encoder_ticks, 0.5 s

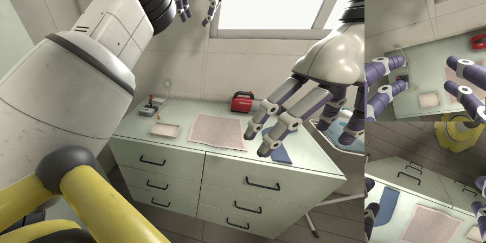R joints 123 20 -86 97 -57 101 127, 535 -50 1122, 0 0 -100, -70 72 0, 202, tips 29 -117 235, 29 116 235, -29 116 235, -29 -116 235. L joints 130 -6 86 18 -104 -108 78, 881 465 1401, 32 21 -92, 14 -97 -18, 85, tips 29 55 235, 29 -55 235, -29 -55 235, -29 55 235. Torso joints 468. Camera 147 50 1350, 68 46 -57, 57 -82 0
3451,2280,1072,3154,1399,3192,3492,202,29,-117,235,29,116,235,-29,116,235,-29,-116,235,3526,1978,3031,2247,870,819,2934,85,29,55,235,29,-55,235,-29,-55,235,-29,55,235,468

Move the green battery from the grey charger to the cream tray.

3452,2280,1072,3154,1399,3193,3492,202,29,-117,235,29,116,235,-29,116,235,-29,-116,235,3539,1985,3195,2240,729,816,2913,85,29,55,235,29,-55,235,-29,-55,235,-29,56,235,467
